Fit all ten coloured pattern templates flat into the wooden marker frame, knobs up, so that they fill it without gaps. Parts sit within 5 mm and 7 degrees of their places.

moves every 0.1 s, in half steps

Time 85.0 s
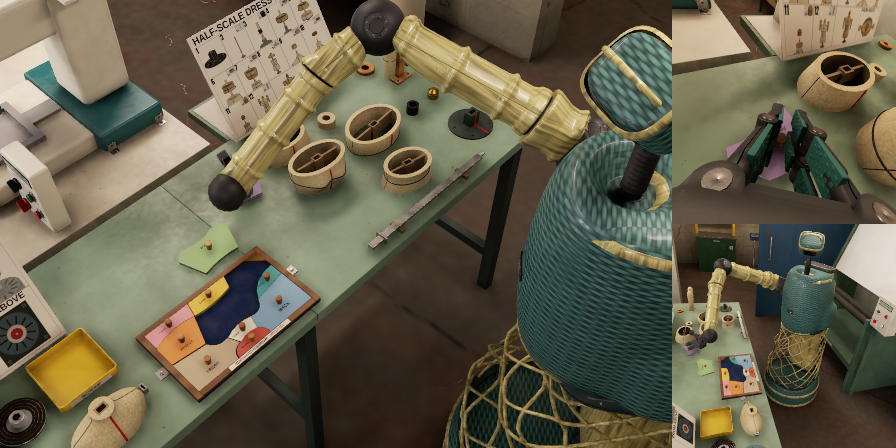C550 R434842580497564577600500504013e518733582

R502440465500450500500
R501446458499440502500
R500464455499436502500
R501484453500434500500
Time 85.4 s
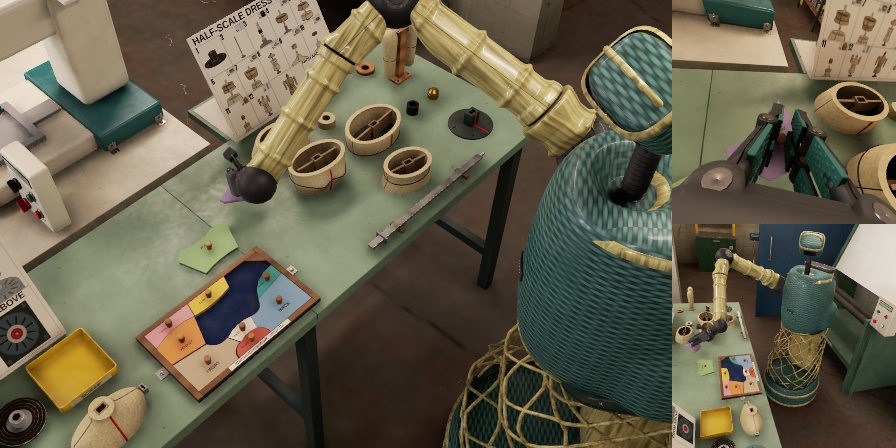C550 R434831572465563569589501545013e527719587

R502496452500432500500
R502500452500432500500
R504500453500432500500e540484545
R503500450499430502500e541492552
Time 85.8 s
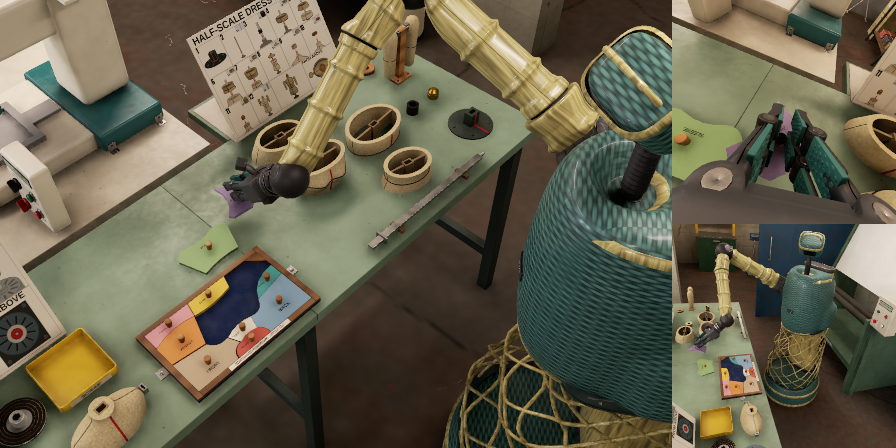C550 R434831561436563544556500583013e535714595

R503500450499430502500
R504502453500432500500
R504502453498432499500
R506500452498430499500
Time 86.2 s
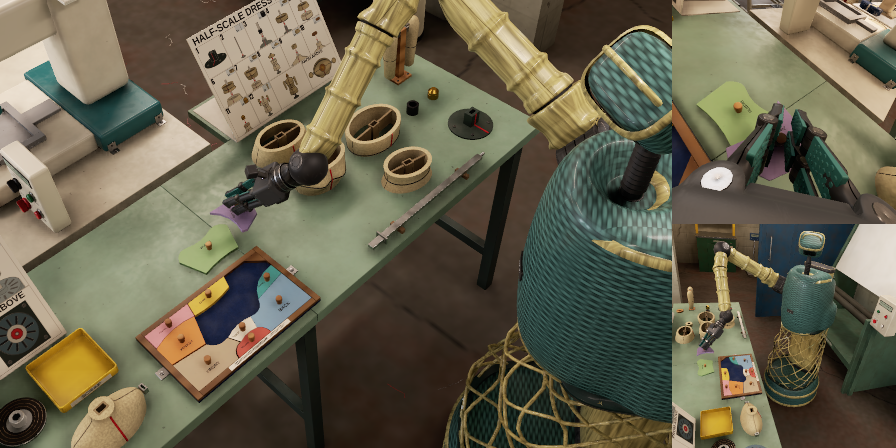C550 R435831550422563507509500600013e544715607

R506500454500430500500
R506500454500430500500
R504502453498430499500
R505502451498432499500
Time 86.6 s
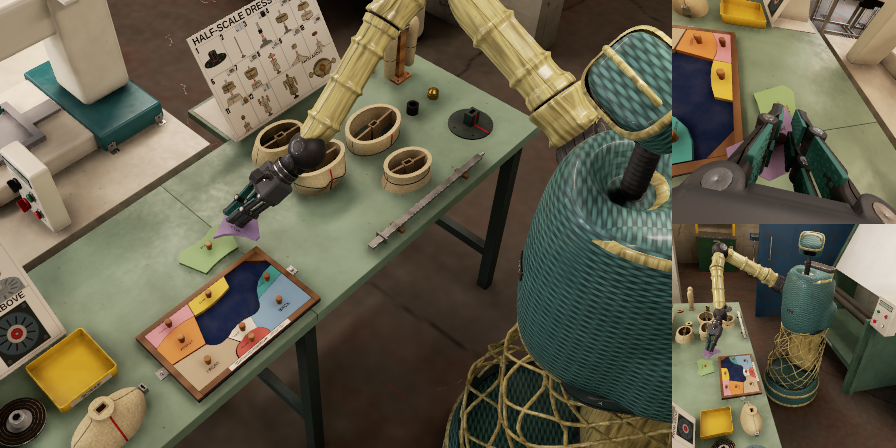C550 R437831539429563467458500591013e549720616

R506502452500432500500
R507502454500432500500
R506502454498432499500
R506506452498430499500e466550496
